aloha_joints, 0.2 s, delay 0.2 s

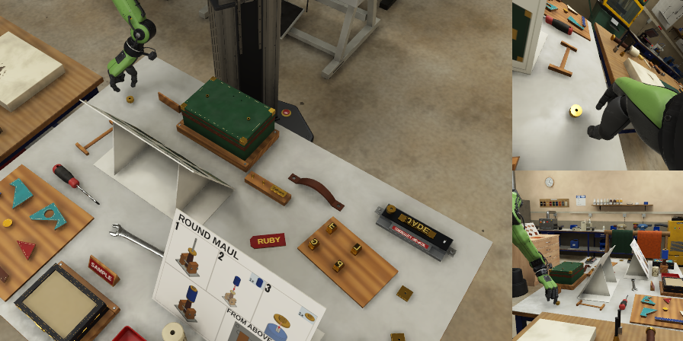R joints -63 61 108 -62 137, 104 -520 860, -3 -1 -100, 7 -100 1, 23, tips 15 20 124, 15 73 125, 6 44 74, -10 40 66. Torso joints 848. Base. Camera 1471 -548 2150, -55 20 -81, 36 93 -1
[-1.102, 1.061, 1.884, -1.088, 2.389, 0.24, 0.015, 0.020, 0.124, 0.015, 0.073, 0.125, 0.006, 0.044, 0.074, -0.010, 0.040, 0.066, 0.848, 0.000, 0.000, 0.000]

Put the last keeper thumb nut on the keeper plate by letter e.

[-1.012, 1.023, 1.866, -1.088, 2.305, 0.24, 0.014, 0.019, 0.124, 0.015, 0.073, 0.125, 0.006, 0.044, 0.074, -0.010, 0.040, 0.066, 0.848, 0.000, 0.000, -0.001]
